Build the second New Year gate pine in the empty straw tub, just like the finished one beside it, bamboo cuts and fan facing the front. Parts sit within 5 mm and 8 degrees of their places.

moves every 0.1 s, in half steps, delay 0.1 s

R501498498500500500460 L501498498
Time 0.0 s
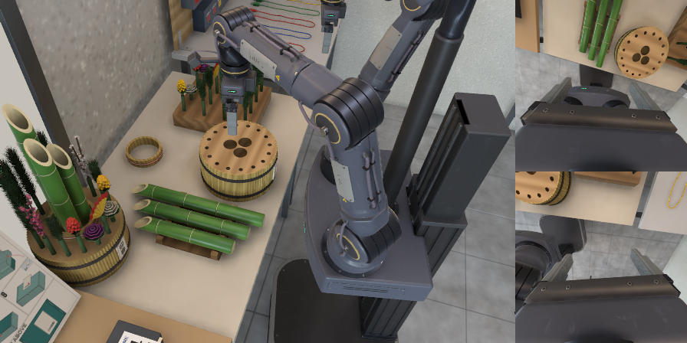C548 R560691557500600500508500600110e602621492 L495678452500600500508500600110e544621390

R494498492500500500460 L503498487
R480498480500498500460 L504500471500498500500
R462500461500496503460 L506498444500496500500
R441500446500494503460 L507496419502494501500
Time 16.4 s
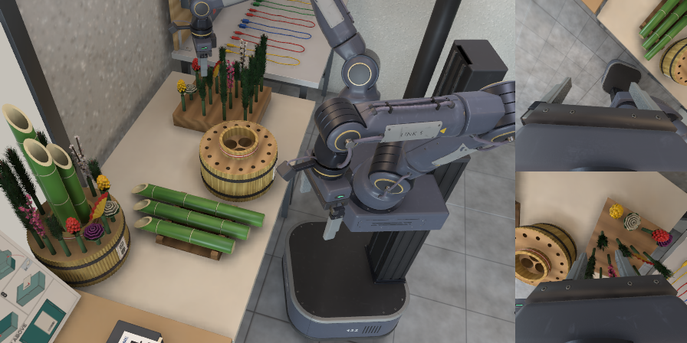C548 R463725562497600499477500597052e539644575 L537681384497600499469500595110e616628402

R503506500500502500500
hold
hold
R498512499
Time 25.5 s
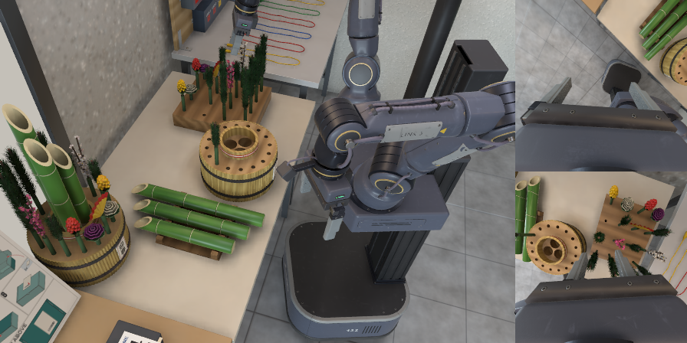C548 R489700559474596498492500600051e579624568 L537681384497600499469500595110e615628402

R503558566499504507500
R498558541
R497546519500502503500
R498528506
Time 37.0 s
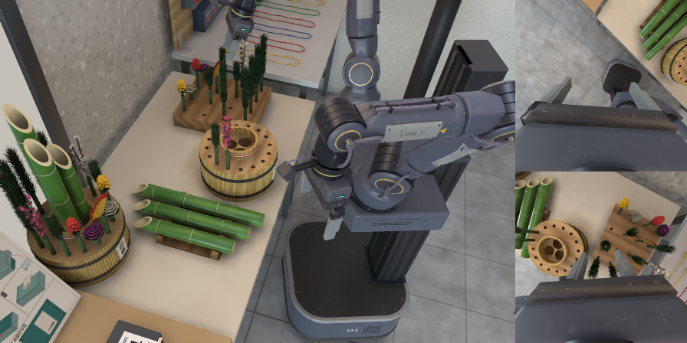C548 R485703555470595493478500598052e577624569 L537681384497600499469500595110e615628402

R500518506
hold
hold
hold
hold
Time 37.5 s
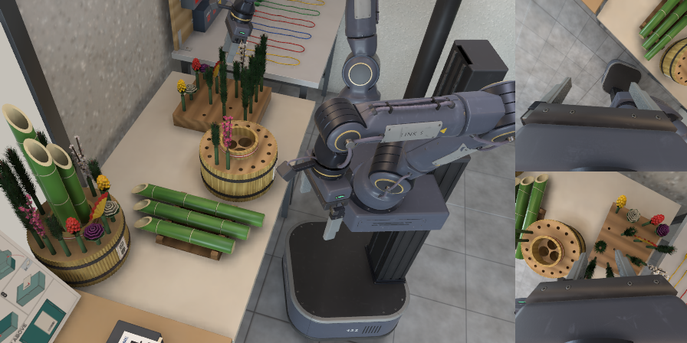C548 R484706556470595493478500598052e575625569 L537681384497600499469500595110e615628402

hold
R500500500
hold
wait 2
R498512499
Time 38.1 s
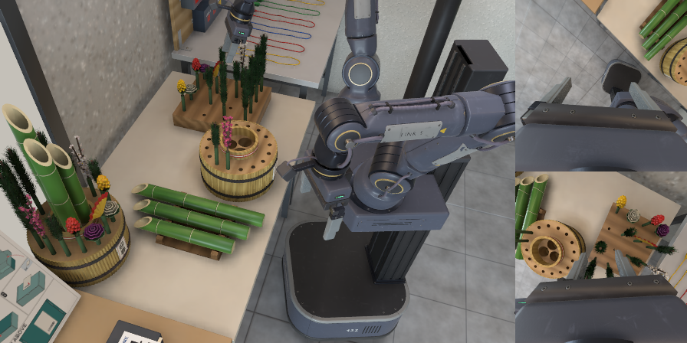C548 R484706556470595493478500598052e575625569 L537681384497600499469500595110e615628402

R494526498
R487542497e473512513
R484548497
R489546498
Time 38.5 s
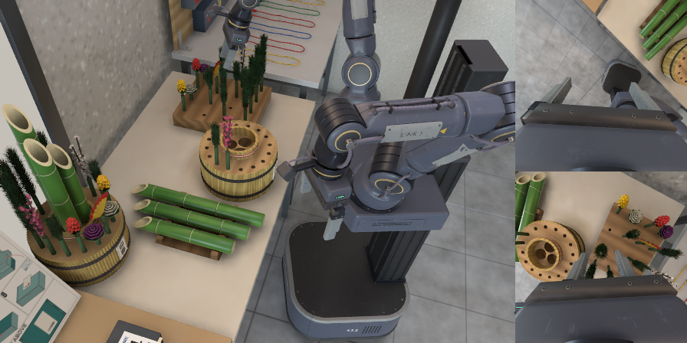C548 R482713556470595493478500598052e571626571 L538681384497600499469500595110e615628402

R493534496
R497516497
hold
hold
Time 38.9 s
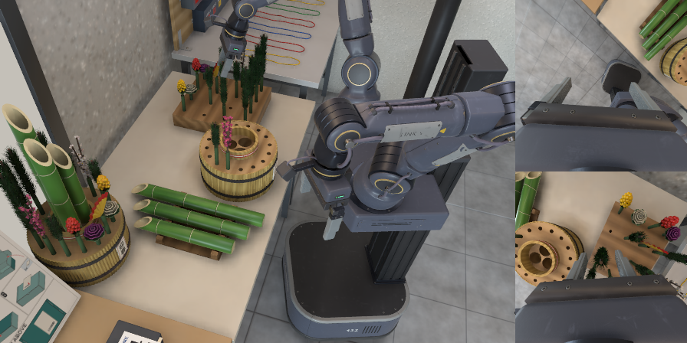C548 R480719555470595493478500598052e566628572 L537681384497600499469500595110e615628402

R503498503500500500475
hold
hold
hold
hold
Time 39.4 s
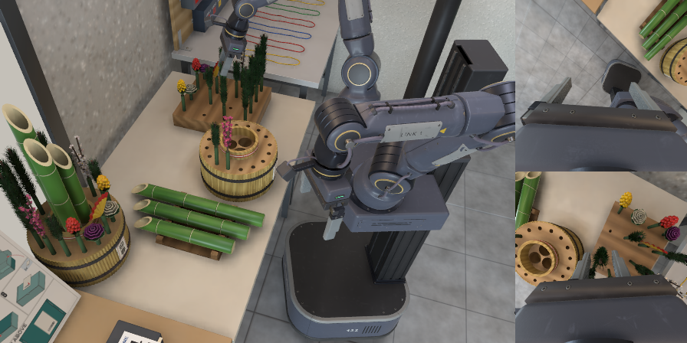C548 R480719555470595493478500598030e566628572 L537681384497600499469500595110e615628402

hold
hold
R501498498500500500496
hold
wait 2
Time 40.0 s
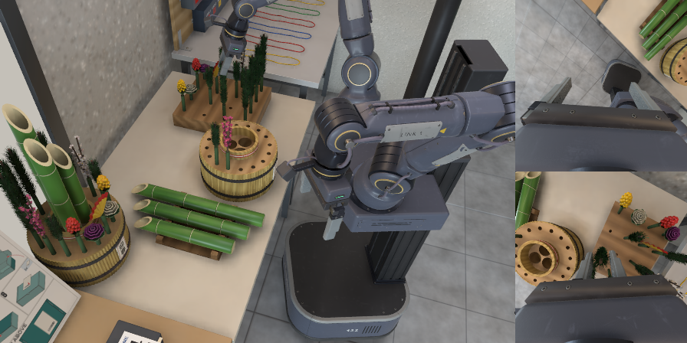C548 R480719555470595493478500598030e566628572 L537681384497600499469500595110e615628402

R502486501
R502470501
R503454500
R503440500
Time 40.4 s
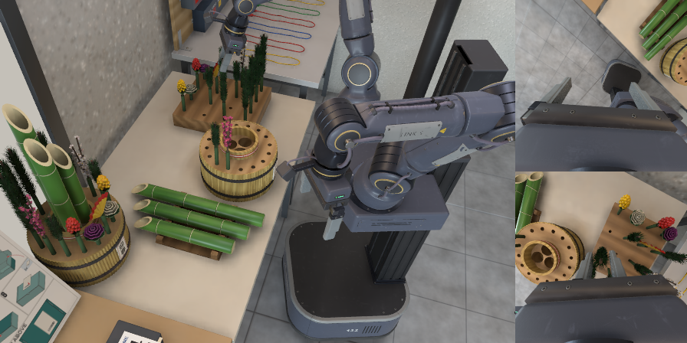C548 R480715555470595493478500598030e567628572 L537681384497600499469500595110e615628402

R503426500
R501416498
R501412490500498500500
R500410476500494500500
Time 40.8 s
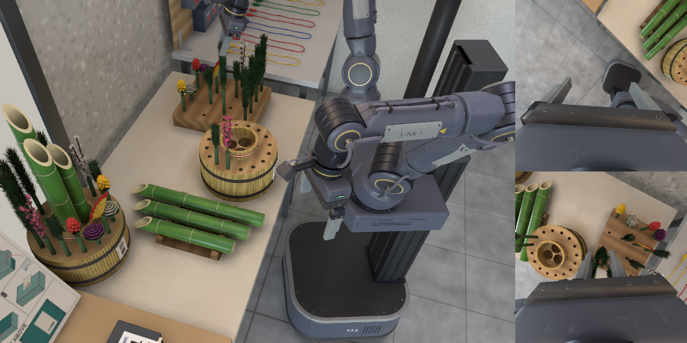C548 R480699555470595493478500598030e572626570 L537681384497600499469500595110e615628402

R497424452500494500500
R493436430500494500500
R490452414500492500500
R490462406499492502500
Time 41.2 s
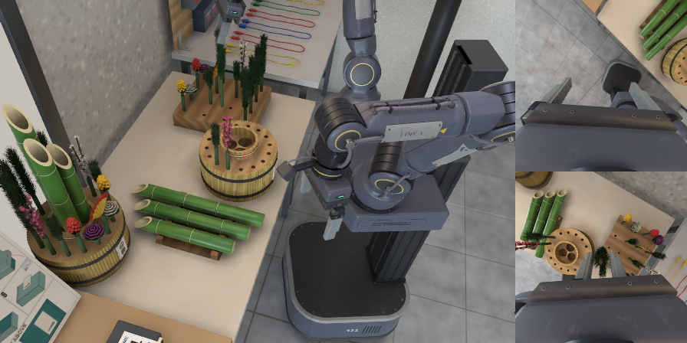C548 R478683543471595492473500596030e572625569 L537681384497600499469500595110e615628402

R491472404499494502500
R491474401500494500500
R492478403500492500500
R491478401499492502500
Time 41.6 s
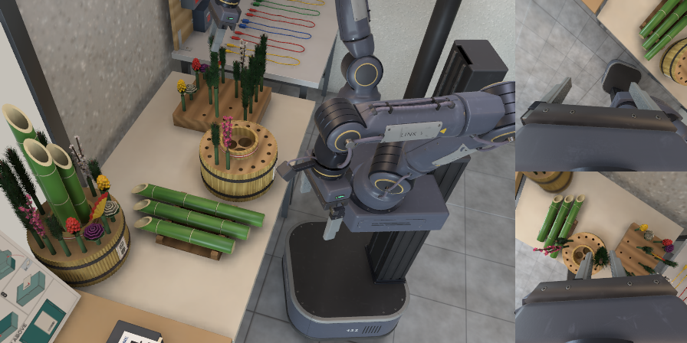C548 R476677522471595490468500595030e563626565 L537681384497600499469500595110e615628402

R491476401499494502500
R492478403500494500500
R493488408500494500500
R493502420499494502500
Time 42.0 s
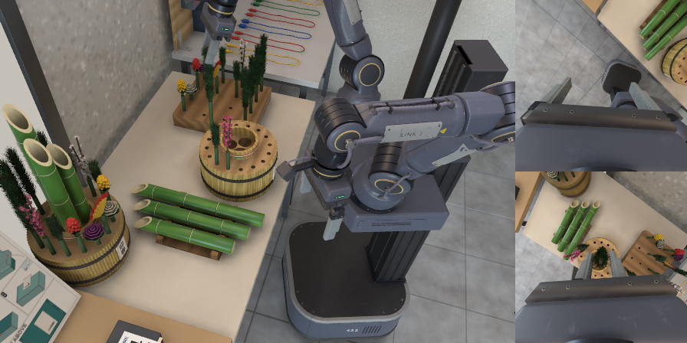C548 R474673500472595489463500593030e552628557 L537681384497600499469500595110e615628402

R495516451499496502500e472512481
R499522480
R501516498500498500500
hold
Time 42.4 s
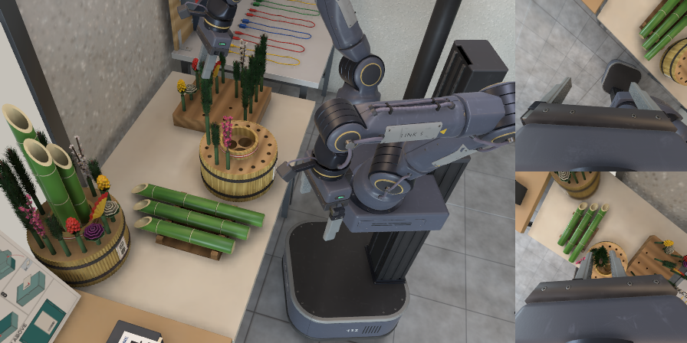C548 R472676491471595488461500592030e546630551 L537681384497600499469500595110e615628402

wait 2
R502500501
hold
R502506501
R502518501
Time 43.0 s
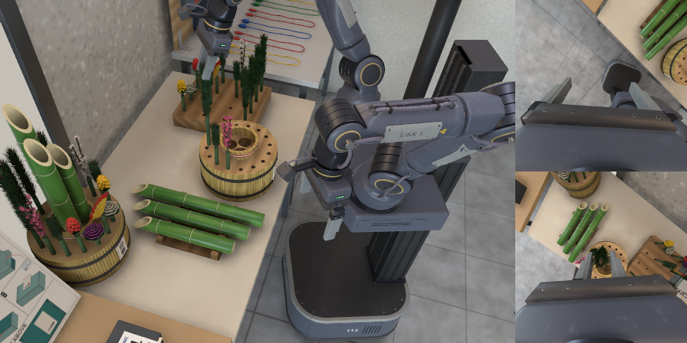C548 R472677491472595488461500592030e546630551 L537681384497600499469500595110e615628402

R502532501
R502544504
R500550503
R502548501
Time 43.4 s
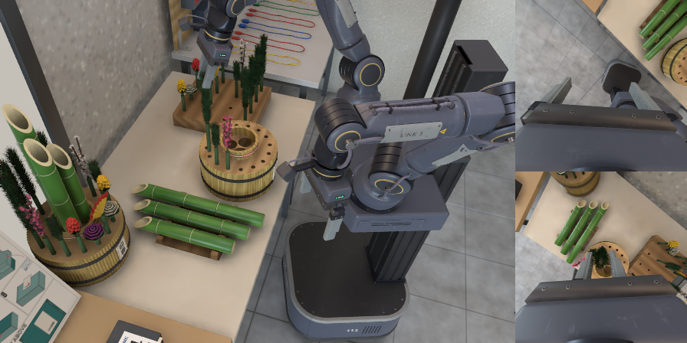C548 R472685491472595488461500592030e545631552 L537681384497600499469500595110e615628402

R503546500
R505546497
R505544494
R504536495
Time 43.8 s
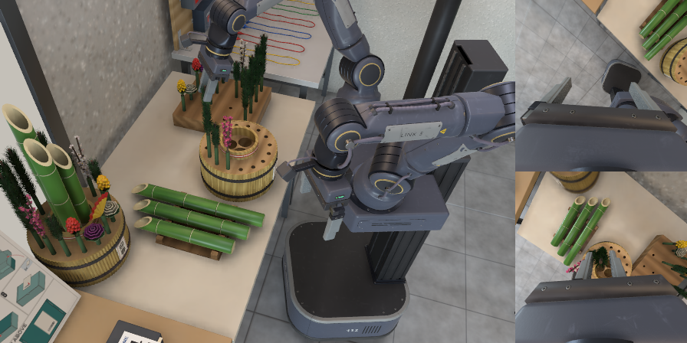C548 R472696490471595488461500592030e544631553 L537681384497600499469500595110e615628402

R505524497
hold
hold
hold
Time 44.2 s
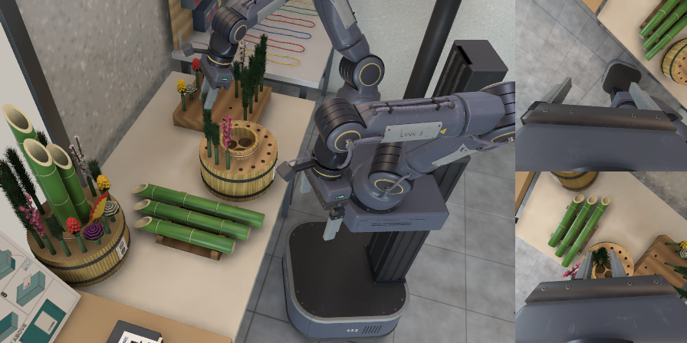C548 R473700490471595489461499592030e543632552 L537681384497600499469500595110e615628402

R503500500497500497510
hold
R503500500498500499518
hold
hold
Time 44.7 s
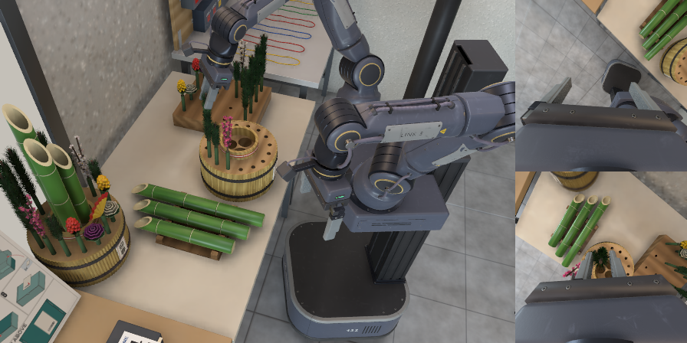C548 R473700490471595489461499592034e543632552 L537681384497600499469500595110e615628402

hold
R503496503
R505486504
R509474505
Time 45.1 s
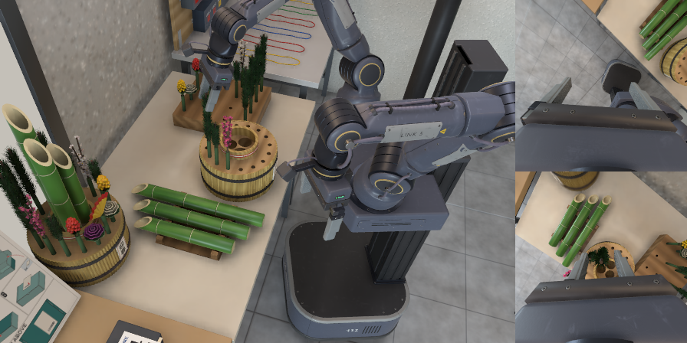C548 R473700490472595488461500592048e544632552 L537681384497600499469500595110e615628402

R513460506
R517450507
R520438510
R521432516500498500504
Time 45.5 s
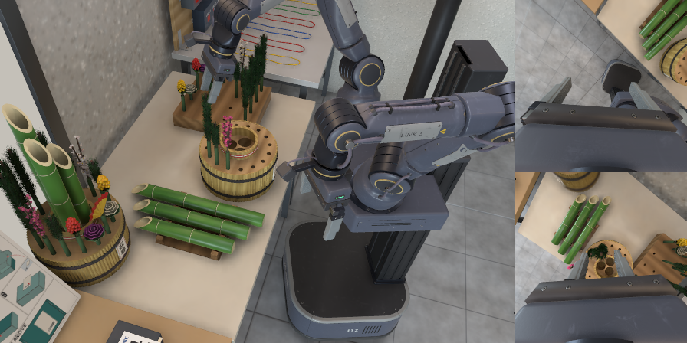C548 R475691491471595488461500592048e548629554 L537681384497600499469500595110e615628402

R515442537499490502500
R507464562497484503500
R500500585497480503500
R493532595497480503500
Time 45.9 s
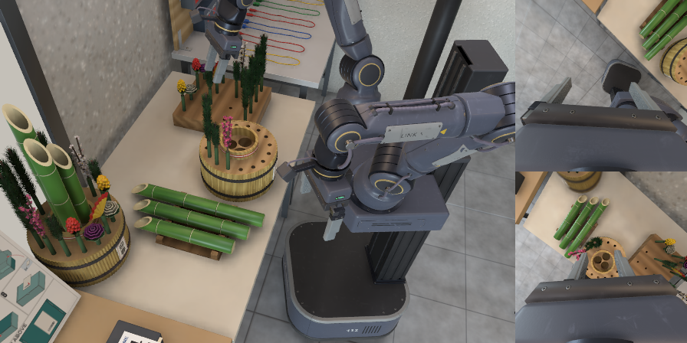C548 R478681498471595485455500589052e554628558 L537681384497600499469500595110e615628402

R492548600497480503500
R493548595497480503500
R492548600497480503500
R492546600497480503500e515510537
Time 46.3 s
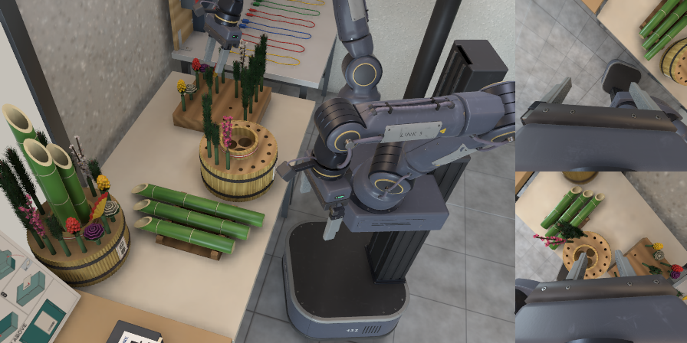C548 R476690519472594479442501581052e561628567 L537681384497600499469500595110e615628403

R492546597497480503500e508512534
R492548597497480503500e502514531
R492550597497480503500
R492548597497480503500
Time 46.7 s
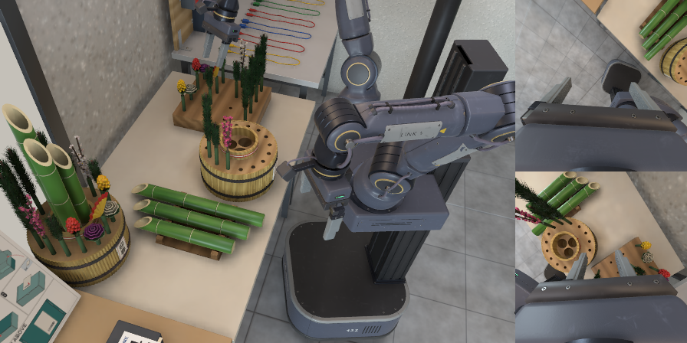C548 R474700540474592473430501572052e564630575 L537681384497600499469500595110e615628402

R492546597497480503500
R494548598497480503500
R492548597499480504500
R492548594499480504500
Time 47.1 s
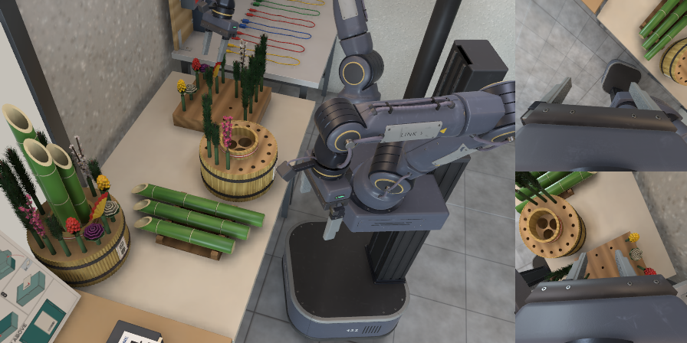C548 R472711561476591466420502560052e561636582 L537681384497600499469500595110e615628402

R493554590499480504500
R493554571497482503500
R494548540499488502500
R498538514499494502500
